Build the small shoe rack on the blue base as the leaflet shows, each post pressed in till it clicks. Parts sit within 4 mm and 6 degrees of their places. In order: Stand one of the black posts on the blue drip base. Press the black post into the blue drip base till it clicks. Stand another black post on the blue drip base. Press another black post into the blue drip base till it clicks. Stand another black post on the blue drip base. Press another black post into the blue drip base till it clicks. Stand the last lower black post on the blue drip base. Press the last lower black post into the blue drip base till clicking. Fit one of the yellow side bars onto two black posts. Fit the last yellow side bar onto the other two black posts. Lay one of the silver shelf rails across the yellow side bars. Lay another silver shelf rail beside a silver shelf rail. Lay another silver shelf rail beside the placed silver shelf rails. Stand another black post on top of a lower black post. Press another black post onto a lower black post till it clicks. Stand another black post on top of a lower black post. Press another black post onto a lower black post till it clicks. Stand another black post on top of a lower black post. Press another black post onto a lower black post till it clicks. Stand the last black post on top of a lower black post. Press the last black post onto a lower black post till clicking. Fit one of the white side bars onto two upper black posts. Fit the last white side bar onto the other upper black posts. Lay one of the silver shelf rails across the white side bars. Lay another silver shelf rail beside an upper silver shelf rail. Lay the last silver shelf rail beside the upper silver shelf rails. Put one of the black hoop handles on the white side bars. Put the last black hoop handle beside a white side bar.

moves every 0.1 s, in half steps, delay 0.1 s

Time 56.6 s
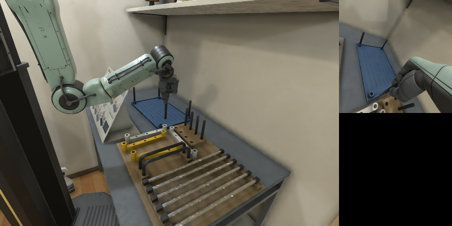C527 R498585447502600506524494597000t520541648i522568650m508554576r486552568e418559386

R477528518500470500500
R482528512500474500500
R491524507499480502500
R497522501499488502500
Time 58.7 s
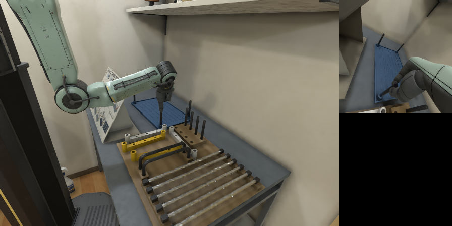C527 R494599451500600505502495600000t520541648i522568650m508554576r486552568e419559387

hold
hold
hold
Rt501507498i501493498
Rt500499500i500499500
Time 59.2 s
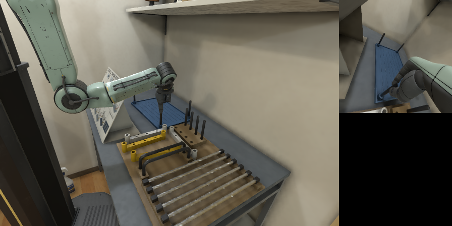C527 R493600451500600505502495600000t520541648i522568650m508554576r486552568e419559386

Ri500501500
hold
Rt500499500i500501500
Ri500501500
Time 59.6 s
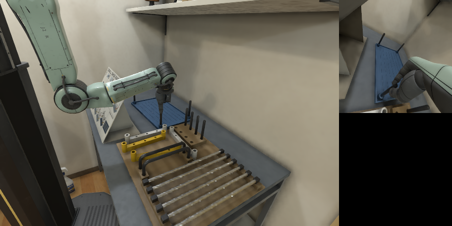C527 R493600451500600505502495600003t519540649i522569651m508554576r486552568e419559386

Rt500495500i499505500m500500501r500500501
Rt500492500i498510499m500501504r500498505
Rt500494500i499509499m500500506r501497508
Rt500498500i499505500m500496507r501497508
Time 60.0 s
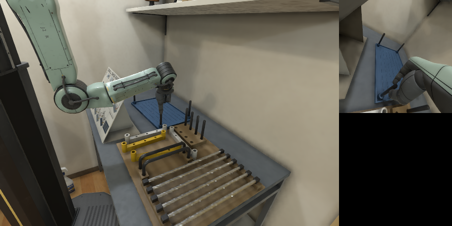C527 R493600451500600505502495600012t519534649i521576650m508554579r486550570e419559386

Rm500498507r500499506
Rm500501504r500500504
R500494500m499502504r500500503
R500482500m499500503r500500502
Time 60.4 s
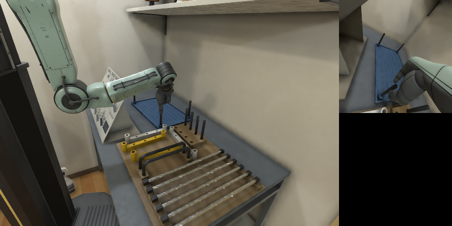C527 R493600451500600505502495600014t519533649i520579651m508553586r487548579e419559387

R502474496m500500502
R501472494m500500502
R499476487
R501484478
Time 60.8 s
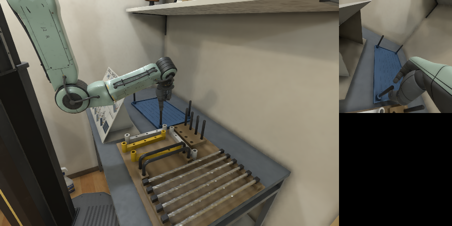C527 R493594450500600506502494600014t519533649i520579651m508553589r487548580e419559387

R500492476
R501498478
R500504485
R501508492
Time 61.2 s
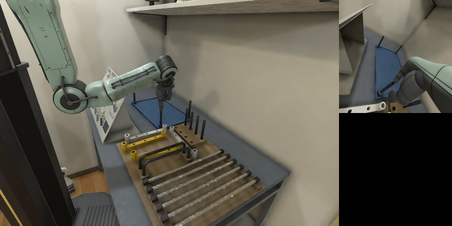C527 R494593445500600506502494600014t519533649i520579651m508553589r487548580e419559386

R501510498
R500512500498500499500
R498518499
R499522497
